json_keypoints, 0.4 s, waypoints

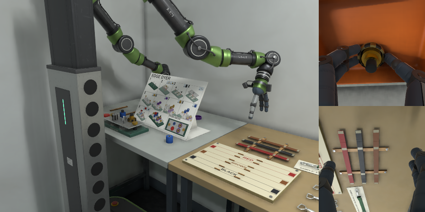R 442 -594 145, 0 0 -100, 100 0 0, 126, tips 0 -75 146, 12 74 147, -12 74 147. L 605 163 22, -1 -4 -100, 25 97 -4, 40, tips 0 29 145, 12 -27 146, -12 -28 146. Base. Camera -686 -1025 500, 71 65 -28, 68 -74 -1
{"right": {"points": [442.5, -594.2, 264.7, 369.2, -594.0, 144.9, 515.3, -594.0, 144.6], "thumb": [0.0, -74.9, 145.6], "index": [11.5, 73.6, 146.7], "middle": [-11.5, 73.6, 146.7]}, "left": {"points": [605.4, 167.3, 142.1, 611.9, 191.9, 21.1, 597.2, 134.3, 23.3], "thumb": [0.0, 29.1, 145.0], "index": [11.5, -26.8, 146.1], "middle": [-11.5, -28.4, 146.2]}, "base": [0.0, 0.0, 0.000]}

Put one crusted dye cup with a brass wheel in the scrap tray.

{"right": {"points": [448.3, -587.3, 258.8, 380.1, -585.8, 139.0, 515.9, -588.2, 138.6], "thumb": [0.0, -64.9, 145.6], "index": [11.5, 63.6, 146.7], "middle": [-11.5, 63.6, 146.7]}, "left": {"points": [605.7, 168.1, 139.8, 610.3, 185.7, 19.0, 599.1, 141.7, 20.7], "thumb": [0.0, 26.0, 144.5], "index": [11.5, -23.5, 145.6], "middle": [-11.5, -25.0, 146.0]}, "base": [0.2, 0.1, 0.000]}
